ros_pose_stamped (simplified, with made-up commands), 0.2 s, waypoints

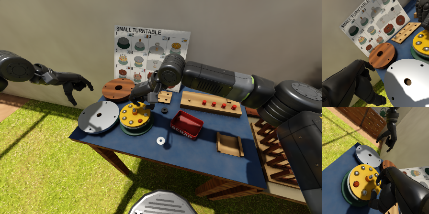R 473 123 84, 1 4 -100, 25 97 4, 14, tips 17 26 107, 17 67 108, 7 44 74, -10 40 66, -21 40 59. L 503 396 103, 0 0 -100, -95 30 0, 56, tips 15 2 125, 15 -95 125, 7 -43 75, -10 -41 66, -21 -39 60. Base. Head 6 40. Camera 157 11 463, 65 7 -76, 10 -100 -1
right_pose: {position: {x: 0.4732, y: 0.1226, z: 0.0843}, orientation: {x: 0.125, y: 0.992, z: 0.018, w: 0.004}}
right_gripper: {position: 0.0142}
right_thumb: {thumb_x: 0.0172, thumb_y: 0.0262, thumb_z: 0.1067}
right_index: {index_x: 0.0172, index_y: 0.0672, index_z: 0.1076}
right_middle: {middle_x: 0.0067, middle_y: 0.0437, middle_z: 0.0736}
right_ring: {ring_x: -0.0098, ring_y: 0.0403, ring_z: 0.0659}
right_little: {little_x: -0.0213, little_y: 0.0396, little_z: 0.0592}
left_pose: {position: {x: 0.5025, y: 0.3964, z: 0.1029}, orientation: {x: 0.592, y: -0.806, z: 0.000, w: 0.002}}
left_gripper: {position: 0.0560}
left_thumb: {thumb_x: 0.0153, thumb_y: 0.0017, thumb_z: 0.1247}
left_index: {index_x: 0.0150, index_y: -0.0953, index_z: 0.1251}
left_middle: {middle_x: 0.0066, middle_y: -0.0433, middle_z: 0.0746}
left_ring: {ring_x: -0.0100, ring_y: -0.0405, ring_z: 0.0660}
left_little: {little_x: -0.0214, little_y: -0.0391, little_z: 0.0596}
base: {forward: 0.0000, left: 0.0000, turn_left: 0.000}
head: {pan: 0.099, tilt: 0.702}

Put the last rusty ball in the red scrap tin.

right_pose: {position: {x: 0.4394, y: 0.1242, z: 0.1020}, orientation: {x: 0.505, y: 0.863, z: 0.016, w: 0.012}}
right_gripper: {position: 0.0141}
right_thumb: {thumb_x: 0.0171, thumb_y: 0.0264, thumb_z: 0.1067}
right_index: {index_x: 0.0171, index_y: 0.0673, index_z: 0.1075}
right_middle: {middle_x: 0.0067, middle_y: 0.0437, middle_z: 0.0737}
right_ring: {ring_x: -0.0098, ring_y: 0.0402, ring_z: 0.0657}
right_little: {little_x: -0.0218, little_y: 0.0406, little_z: 0.0578}
left_pose: {position: {x: 0.5023, y: 0.3966, z: 0.1025}, orientation: {x: 0.592, y: -0.806, z: 0.000, w: 0.002}}
left_gripper: {position: 0.0562}
left_thumb: {thumb_x: 0.0153, thumb_y: 0.0020, thumb_z: 0.1246}
left_index: {index_x: 0.0148, index_y: -0.0956, index_z: 0.1259}
left_middle: {middle_x: 0.0066, middle_y: -0.0433, middle_z: 0.0747}
left_ring: {ring_x: -0.0101, ring_y: -0.0406, ring_z: 0.0660}
left_little: {little_x: -0.0214, little_y: -0.0392, little_z: 0.0599}
base: {forward: -0.0001, left: 0.0001, turn_left: 0.000}
